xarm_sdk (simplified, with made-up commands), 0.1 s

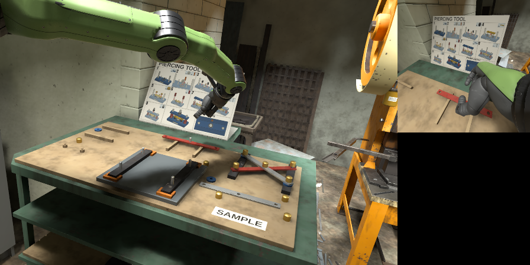R 315 -723 132, 30 47 -83, 78 -63 -8, 18, tips 17 24 107, 17 70 108, 7 44 75, -10 41 66. Base. Camera -571 -284 427, 84 -43 -34, -42 -90 10
arm.set_servo_cartesian([314.8, -723.1, 132.3, -174.6, -33.5, 48.2])
arm.set_gripper_position(159)
arm.move_thumb(17.2, 23.9, 106.7)
arm.move_index(16.9, 69.8, 107.6)
arm.move_middle(6.6, 43.9, 74.5)
arm.move_ring(-9.8, 40.7, 66.4)
base.move(0.0, 0.0, 0.0)

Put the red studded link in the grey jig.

arm.set_servo_cartesian([314.7, -723.4, 110.0, -174.5, -33.6, 48.3])
arm.move_thumb(17.1, 23.7, 106.8)
arm.move_index(16.7, 69.8, 107.6)
arm.move_middle(6.6, 43.9, 74.6)
arm.move_ring(-9.8, 40.7, 66.5)
base.move(0.1, 0.0, 0.0)
